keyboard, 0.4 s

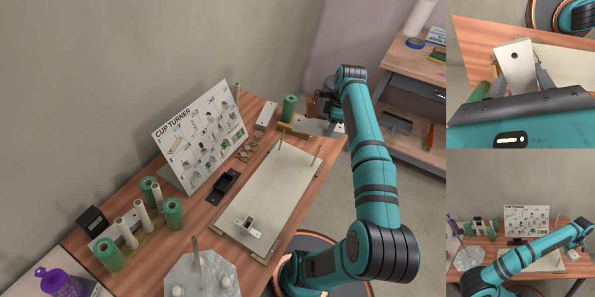R 420 742 757, -1 100 -1, -23 -2 -97, 56. Base. Camera 948, 1 76 65, 100 -2 0

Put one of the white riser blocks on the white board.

> a49 f13 s7 e14 l1 x10
